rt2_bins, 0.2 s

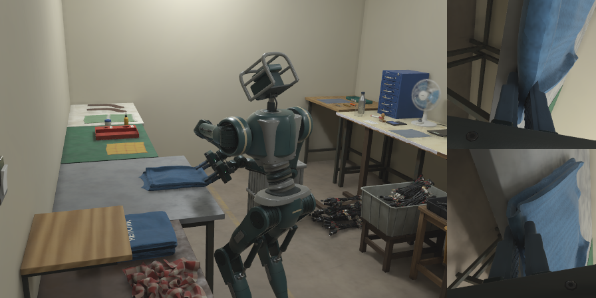R 308 162 816, 34 81 -48, 20 44 88, 8. L 490 89 816, 34 80 -48, 19 45 88, 8. Base. Camera -1367 1430 1639, 74 -61 -29, -63 -78 2

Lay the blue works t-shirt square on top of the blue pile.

0 128 128 131 127 128 130 245 128 127 131 127 128 128 242 128 128 128
